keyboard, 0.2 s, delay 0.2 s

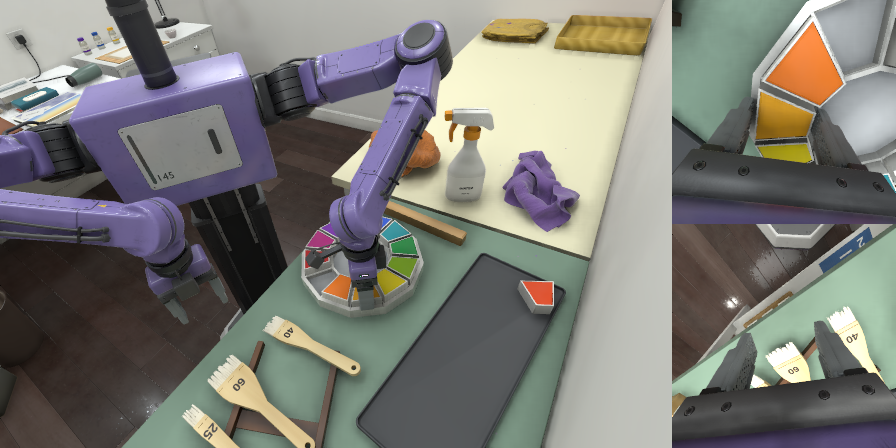R -322 551 391, 0 100 0, 86 0 51, 67. L -17 630 456, 0 100 0, -6 0 100, 67. Base. Camera 1534, -8 69 72, 99 12 0

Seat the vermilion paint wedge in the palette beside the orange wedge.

L> d1 r16
